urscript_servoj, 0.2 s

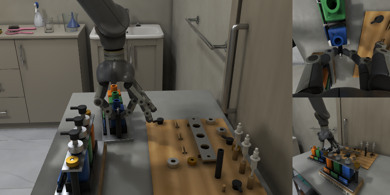R joints -22 30 13 115 -25 41 22, 480 255 99, 4 -2 -100, 98 22 3, 9, tips 0 -20 174, 30 107 171, 0 13 175, -30 95 176. Torso joints 832. Camera 748 -539 537, -20 89 -42, 98 22 0
servoj([-0.3806, 0.5310, 0.2189, 2.0066, -0.4429, 0.7080, 0.3823])
rq_move(239)
set_thumb([0.000, -0.020, 0.174])
set_index([0.030, 0.107, 0.171])
set_middle([0.000, 0.013, 0.175])
set_ring([-0.030, 0.095, 0.176])
set_torso([0.832])

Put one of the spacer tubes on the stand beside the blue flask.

servoj([-0.3802, 0.5302, 0.2192, 2.0071, -0.4428, 0.7077, 0.3821])
rq_move(255)
set_index([0.030, 0.108, 0.170])
